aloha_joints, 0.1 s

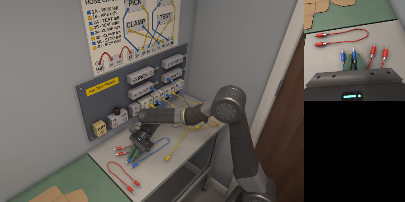R joints -18 34 76 41 60 -86, 567 249 16, 5 62 -79, 100 -7 0, 12. Torso joints 219. Base. Camera 33 640 804, 58 -58 -57, -70 -71 0
[-0.317, 0.595, 1.329, 0.717, 1.055, -1.495, 0.11, 0.219, 0.000, 0.000, 0.000]

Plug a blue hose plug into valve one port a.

[-0.318, 0.577, 1.313, 0.704, 1.075, -1.461, 0.00, 0.219, 0.000, 0.000, 0.000]
